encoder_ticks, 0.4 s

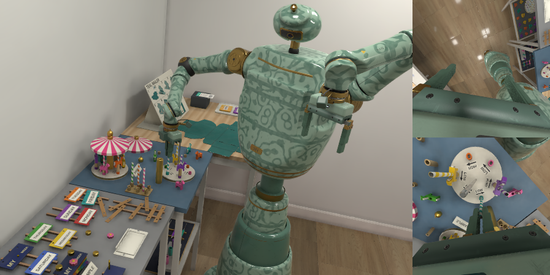R joints 20 74 -54 119 81 -81 69, 286 -368 122, 0 0 -100, 2 100 0, 7. L joints 9 140 0 125 161 -83 47, 300 350 502, 0 0 -100, 0 -100 0, 110. Torso joints 467. Base. Camera 1250 880 948, -62 -66 -42, -76 65 11
2273,2894,1437,3402,2968,1128,2835,7,2151,3642,2051,3472,3882,1103,2586,110,467,0,0,2048

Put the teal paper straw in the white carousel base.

2270,2888,1435,3393,2961,1133,2831,12,2151,3642,2051,3472,3882,1103,2586,110,467,0,0,2048
